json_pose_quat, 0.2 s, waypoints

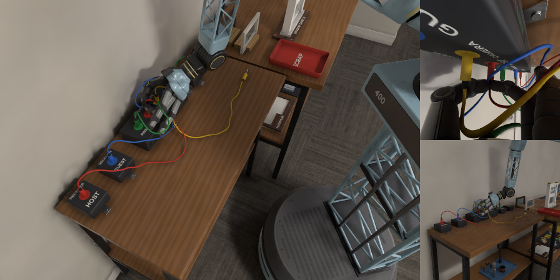R 710 -388 93, 86 25 -45, -29 96 -3, 0, tips 0 -13 156, 30 100 174, 0 10 159, -30 103 173. Base. Camera 641 334 856, -12 -58 -81, -98 21 0
{"arm": {"position": [0.710, -0.388, 0.093], "rotation": [0.518, -0.134, 0.842, 0.067], "gripper": 0.000, "thumb": [0.000, -0.013, 0.156], "index": [0.030, 0.100, 0.174], "middle": [0.000, 0.010, 0.159], "ring": [-0.030, 0.103, 0.173]}, "base": [0.000, 0.000, 0.000]}

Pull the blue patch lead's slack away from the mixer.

{"arm": {"position": [0.707, -0.388, 0.090], "rotation": [0.517, -0.129, 0.844, 0.068], "thumb": [0.000, -0.014, 0.162], "index": [0.030, 0.112, 0.167], "middle": [0.000, 0.002, 0.160], "ring": [-0.030, 0.112, 0.167]}}
